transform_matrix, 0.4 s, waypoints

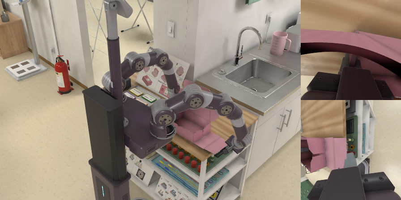R 474 -321 48, 29 53 -80, 17 -85 -51, 0. L 470 111 34, 1 -7 -100, -1 -100 7, 13. Base. Camera -845 -1092 1393, 56 61 -57, 73 -68 -1
right matrix: 0.942 0.168 0.289 0.474 -0.012 -0.846 0.533 -0.321 0.334 -0.506 -0.795 0.048; gripper: 0.000
left matrix: 1.000 -0.011 0.006 0.470 -0.011 -0.998 -0.066 0.111 0.007 0.066 -0.998 0.034; gripper: 0.013
base: 0.000 0.000 0.000

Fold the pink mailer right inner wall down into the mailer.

right matrix: 0.941 0.165 0.294 0.473 -0.014 -0.852 0.524 -0.299 0.337 -0.497 -0.799 0.030
left matrix: 1.000 -0.010 -0.005 0.470 -0.011 -0.991 -0.130 0.113 -0.004 0.130 -0.992 0.033; gripper: 0.007
